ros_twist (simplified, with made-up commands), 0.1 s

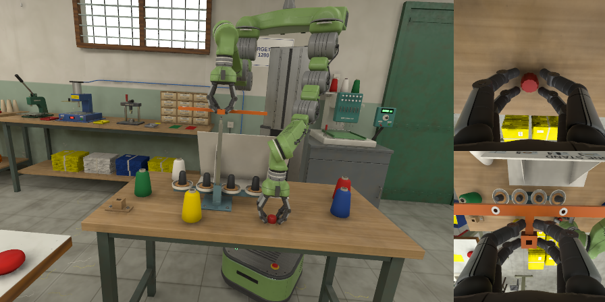R 551 -18 376, 0 1 -100, -53 85 0, 8, tips 19 -11 146, 18 12 146, -18 18 146, -18 -20 146. L 543 215 17, 0 0 -100, -50 87 0, 32, tips 19 24 147, 18 -24 147, -18 -24 147, -18 24 147. Base. Camera 1292 477 452, -82 -51 -25, -54 84 6

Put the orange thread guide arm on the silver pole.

right_twist: {linear: {x: 0.027, y: 0.019, z: 0.000}, angular: {x: 0.00, y: 0.00, z: 0.00}}
right_gripper: {position: 0.000}
right_thumb: {thumb_x: 0.000, thumb_y: 0.000, thumb_z: 0.000}
right_index: {index_x: 0.000, index_y: 0.000, index_z: 0.000}
right_middle: {middle_x: 0.000, middle_y: 0.000, middle_z: 0.000}
right_ring: {ring_x: 0.000, ring_y: 0.000, ring_z: 0.000}
left_twist: {linear: {x: 0.000, y: 0.000, z: 0.000}, angular: {x: 0.00, y: 0.00, z: 0.00}}
left_gripper: {position: 0.032}
left_thumb: {thumb_x: 0.000, thumb_y: 0.000, thumb_z: 0.000}
left_index: {index_x: 0.000, index_y: 0.000, index_z: 0.000}
left_middle: {middle_x: 0.000, middle_y: 0.000, middle_z: 0.000}
left_ring: {ring_x: 0.000, ring_y: 0.000, ring_z: 0.000}
cmd_vel: {linear: {x: 0.000, y: 0.000}, angular: {z: 0.00}}
